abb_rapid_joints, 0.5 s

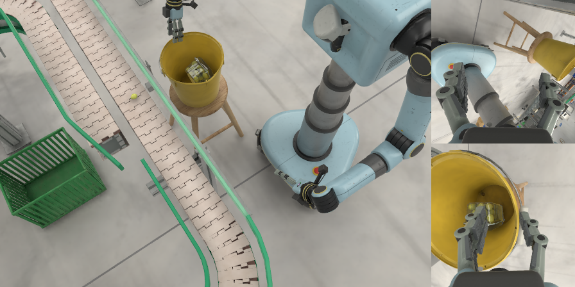R joints -4 56 63 84 -60 -33, 367 -617 742, 32 22 -92, 2 -97 -23, 54. L joints -1 15 93 53 -89 20, 368 190 733, 2 -62 -79, 32 -74 59, 104. Torso joints 470. Camera 760 459 2064, -18 -37 -91, -83 55 -6
T_ROB_R: MoveAbsJ [-4.0,55.8,62.6,84.0,-59.6,-32.9], vmax, fine, tool0;
T_ROB_R: g_MoveTo 54.0;
T_ROB_L: MoveAbsJ [-0.6,14.6,93.1,52.7,-88.7,19.6], vmax, fine, tool0;
T_ROB_L: g_MoveTo 104.0;
Set_torso [469.7];

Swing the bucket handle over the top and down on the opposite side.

T_ROB_R: MoveAbsJ [0.7,55.2,51.4,90.1,-62.1,-42.7], vmax, fine, tool0;
T_ROB_L: MoveAbsJ [-0.6,14.6,93.1,52.6,-88.7,19.7], vmax, fine, tool0;
